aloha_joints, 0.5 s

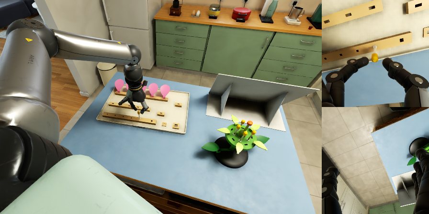R joints -11 146 20 103 -73 52 37, 463 -375 481, 0 0 -100, 0 100 0, 126, tips 0 -75 145, 23 74 147, 0 74 147, -23 74 147. L joints 104 60 -128 92 -64 6 -145, 505 438 101, -1 0 -100, 6 -100 0, 23, tips 0 21 145, 23 -103 129, 0 -19 146, -23 -102 129. Torso joints 851. Base. Head 34 48. Camera 120 44 717, 56 37 -74, 55 -83 0
[1.808, 1.048, -2.233, 1.612, -1.122, 0.102, -2.534, 0.18, 0.000, 0.021, 0.145, 0.023, -0.103, 0.129, 0.000, -0.019, 0.146, -0.023, -0.102, 0.129, -0.200, 2.546, 0.343, 1.789, -1.273, 0.914, 0.649, 1.00, 0.000, -0.075, 0.145, 0.023, 0.074, 0.147, 0.000, 0.074, 0.147, -0.023, 0.074, 0.147, 0.851, 0.000, 0.000, 0.000, 0.585, 0.833]

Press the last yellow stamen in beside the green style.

[1.754, 1.046, -2.207, 1.595, -1.100, 0.082, -2.543, 0.18, 0.000, 0.022, 0.145, 0.023, -0.103, 0.129, 0.000, -0.019, 0.146, -0.023, -0.102, 0.129, -0.197, 2.548, 0.338, 1.791, -1.267, 0.915, 0.652, 1.00, 0.000, -0.075, 0.145, 0.023, 0.074, 0.147, 0.000, 0.074, 0.147, -0.023, 0.074, 0.147, 0.852, 0.000, 0.000, 0.000, 0.587, 0.833]
